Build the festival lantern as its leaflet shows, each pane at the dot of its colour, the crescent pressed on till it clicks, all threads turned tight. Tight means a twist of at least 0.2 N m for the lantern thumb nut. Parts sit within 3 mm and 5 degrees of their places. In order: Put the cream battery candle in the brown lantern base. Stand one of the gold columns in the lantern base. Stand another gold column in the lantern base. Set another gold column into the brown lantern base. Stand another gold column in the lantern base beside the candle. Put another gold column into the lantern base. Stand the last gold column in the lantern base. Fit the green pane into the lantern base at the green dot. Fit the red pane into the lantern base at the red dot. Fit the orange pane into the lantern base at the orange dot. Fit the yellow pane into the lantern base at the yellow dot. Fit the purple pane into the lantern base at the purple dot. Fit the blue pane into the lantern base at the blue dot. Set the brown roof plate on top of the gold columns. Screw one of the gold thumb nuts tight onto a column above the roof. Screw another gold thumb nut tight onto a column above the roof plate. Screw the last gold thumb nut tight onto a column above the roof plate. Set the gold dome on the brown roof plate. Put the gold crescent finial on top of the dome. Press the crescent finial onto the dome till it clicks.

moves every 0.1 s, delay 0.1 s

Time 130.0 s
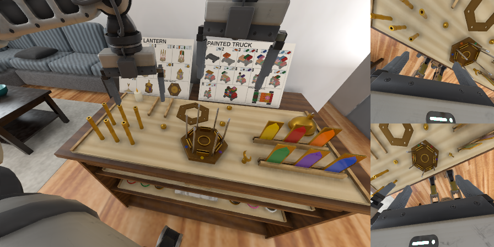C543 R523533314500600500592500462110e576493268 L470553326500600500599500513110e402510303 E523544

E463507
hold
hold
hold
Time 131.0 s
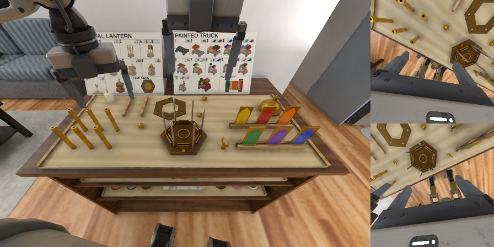C545 R510534316501600500597499478110e570492282 L448553321500600501595500531099e389510283 E512546

R541519484500506500500 L460514524503499501494
R544520483500506500500 L457514525503499501500
R544520483500506500500e544510480 L456515525502499501493
R544520483499506500500e542510477 L456515525503498501500
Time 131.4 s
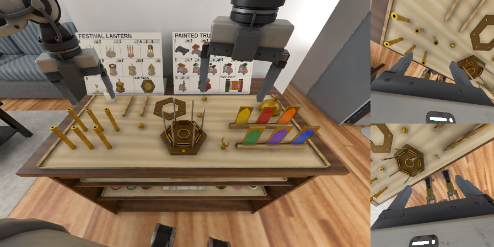C545 R528542309500600501595500469110e589497277 L430559331499600504594500533086e383517277 E512546

R544520483499507500500e540513475 L457514526503498502494
R544520483500507500500e538515473 L457514526503499502500
R545521483500506500500e535516470 L457515526503499501493
R544520483499506500500e533517467 L457514526503499501500
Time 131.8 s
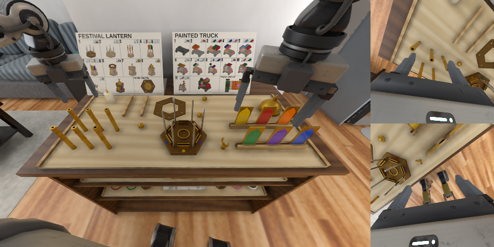C545 R548551302500600501591501460110e607503265 L411566342497600507594500535073e381521274 E512546

R542519484499506500500e528517467 L457514526503499502493
R536516487500505499500 L457514526504499502500
R526512490500504499500 L457514526504499501494
R514507494 L457515526503499501500
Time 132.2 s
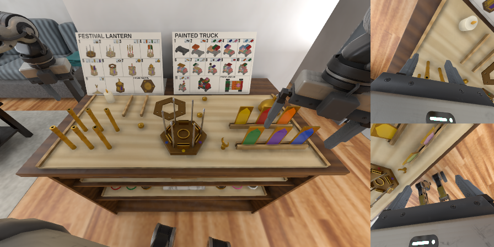C545 R565559295500600501588501452110e620510251 L391572353495599512593500536060e382522275 E512546

L459514526503499501496e511497518
L465511523503499501500
L474508518503499501500
L487505510
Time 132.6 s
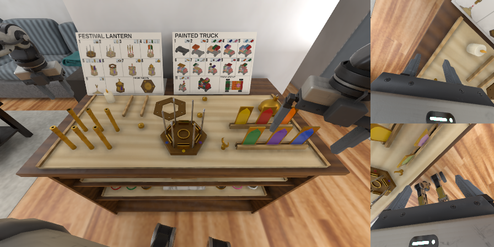C545 R567560294500600500587500451110e622511248 L374578363494599515593500538056e386521282 E512546

L497501504
L500499501
hold
B500500499
B500500489
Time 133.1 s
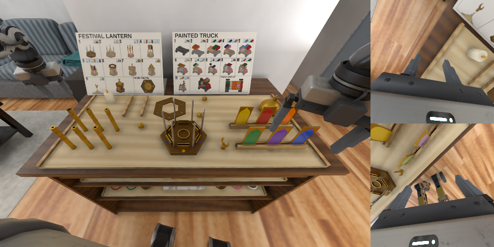C545 R567560294500600500587500451110e622511248 L372579365493599516592500538056e388522285 E512546

B500500472
R501500500 L502499501 B500500456
L503499502 B500500446
R501500499500501500500 B500500446
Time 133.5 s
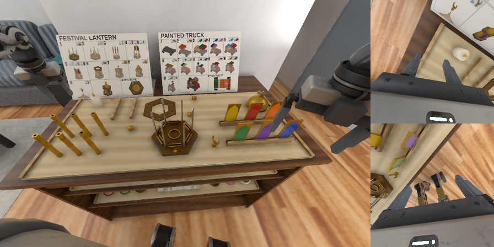C545 R567560294500600500587500451110e621511251 L372579365494598516592500538056e386522282 E512546

B500500455
B500500471
R499500501 L498501499
L498501498
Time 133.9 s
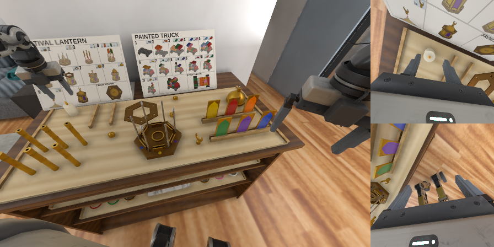C545 R567560294500600500587500450110e622511248 L373579365493598516592500538056e388522285 E512546

hold
L500499500
R500500500
hold
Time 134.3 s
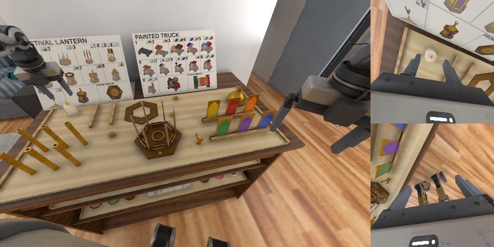C545 R567560294500600500587500450110e622511248 L372579365493598516592500538056e387522285 E512546

hold
hold
L499505499
L497510498500499500500
L497508498
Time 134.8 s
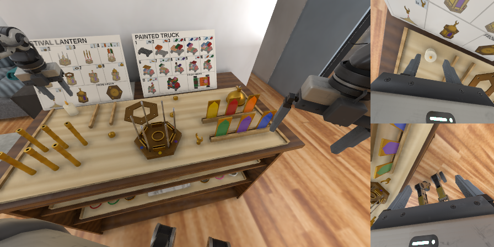C545 R567560294500600500587500450110e622511248 L372580364493598516592500538056e387522285 E512546

hold
hold
L501507500
L501514500
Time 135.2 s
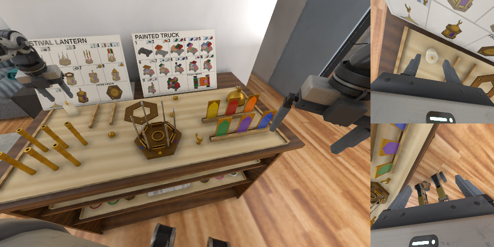C545 R567560294500600500587500451110e622511248 L371582364493598516592500539056e387523284 E512546

L500520499
L500522500
L500519500
L501514500
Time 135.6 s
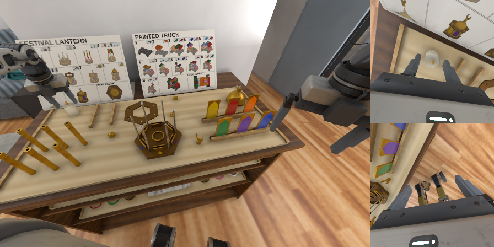C545 R567560294500600500587500451110e622511248 L372590364493598516592500539056e387525285 E512546

L500508500
hold
hold
L501499500500500500478
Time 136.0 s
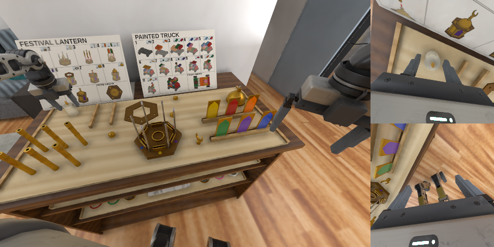C545 R567560294500600500587500450110e622511248 L372594364493598516592500539056e388527285 E512546

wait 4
L500500500500500500496
hold
hold
L502489499
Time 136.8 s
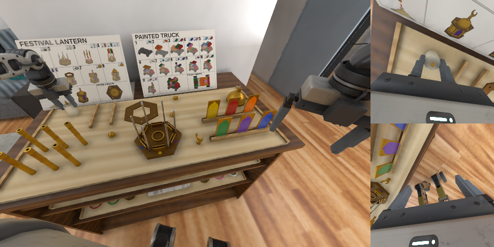C545 R567560294500600500587500450110e622511248 L372594364493599516592500539037e388527285 E512546

L508479497
L523476491500501500500
L537477486500502500500
L545479483500503500500
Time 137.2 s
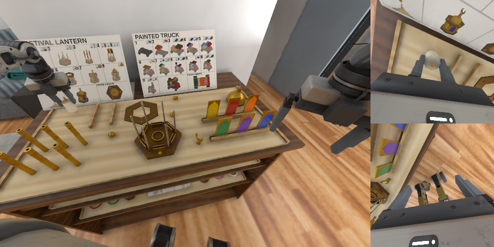C545 R567560294500600500587500450110e622511248 L377586362493598516592500538037e385524281 E512546

L547481482
L547482482499502499500
L547482483499503499500
L547482483e501492500
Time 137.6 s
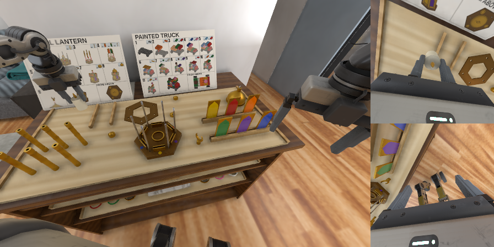C545 R567560294500600500587500450110e622511248 L397578354494598517594500535037e382523276 E512546

L548482482500502500500
L548481482500503500500
L547481483499503499500
L547482483499502499500
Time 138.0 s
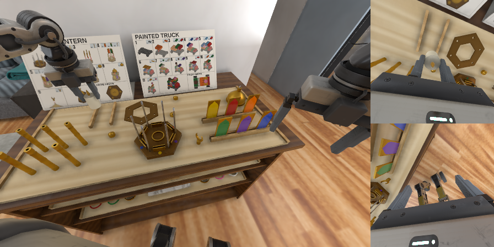C545 R567560294500600500587500450110e622511248 L418569347494598517595500531037e383520277 E512546

L547482483499502500500
L547482482500502500500e514484516
L547482482500502500500e517482517
L547481483500503499500e520482518
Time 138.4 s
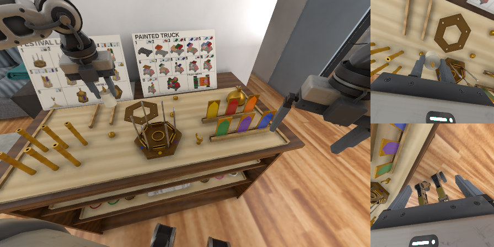C545 R567560294500600500587500451110e622511248 L439561339495598517596500528037e388515283 E512546

L547481483499503499500e523481519
L547482483500502500500
L547485483500502500500
L543500484500503499500
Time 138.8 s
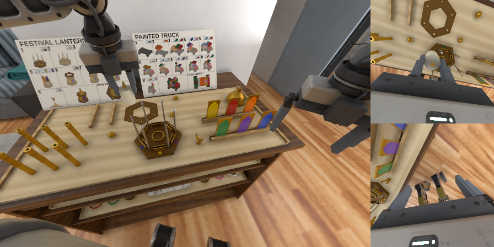C545 R567560294500600500587500450110e622511248 L460553331495598517597500525037e398506291 E512546

L536518486
L521536492e514505512
L508548498
L501553500
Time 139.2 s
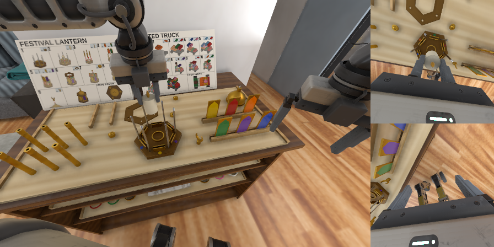C545 R567560294500600500587500451110e622511248 L475560326496598517597500523037e407504299 E512546

L499551500
L499541500
L500530500
L500516500
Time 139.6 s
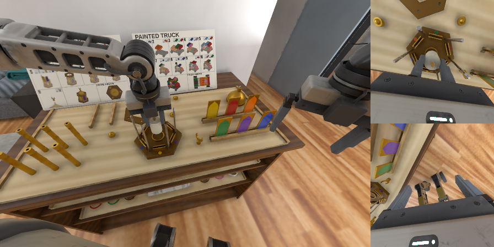C545 R567560294500600500587500451110e622511248 L475581326496598517597500523037e408513302 E512546

hold
hold
hold
hold
L500503500499500501500
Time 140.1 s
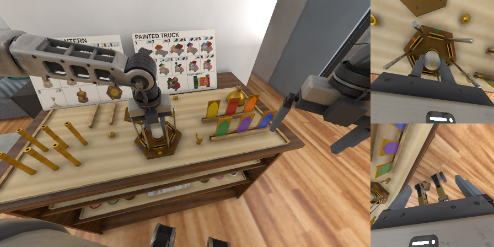C545 R567560294500600500587500450110e622511248 L475585326497598517597499522037e408515303 E512546

L500507500
L500509500
L500508500
L500505500
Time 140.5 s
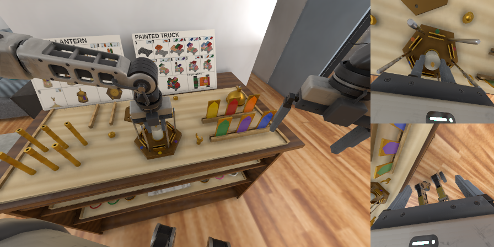C545 R567560294500600500587500450110e622511248 L475588326496599516597501522037e409516303 E512546

hold
hold
L500500500500500500513
hold
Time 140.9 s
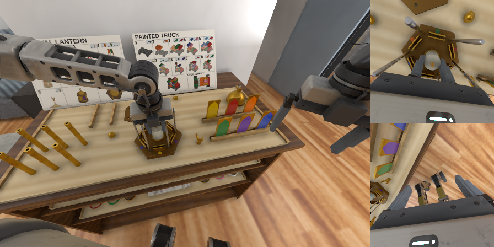C545 R567560294500600500587500450110e622511248 L476589326496599516597500522037e409517303 E512546

hold
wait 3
L500487500e500491498
L500473500
L500460500
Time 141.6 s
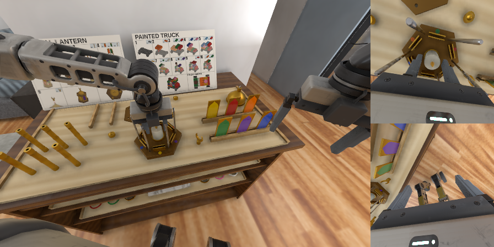C545 R567560294500600500587500450110e622511248 L476587326496599516597500523050e409515303 E512546

L499452500
L493450500
L484454499499500500497
L469472497498500499500e474495478
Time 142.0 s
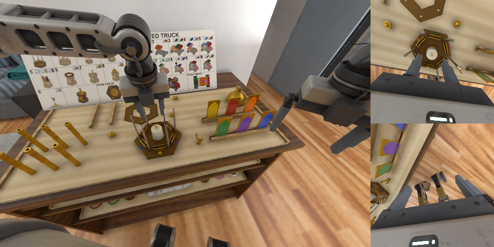C545 R567560294500600500587500450110e622511248 L474567326496599517597500522050e406508299 E512546

L455491496496500499500
L448504496495500499500
L447509497496500500495
L448511496497500500500
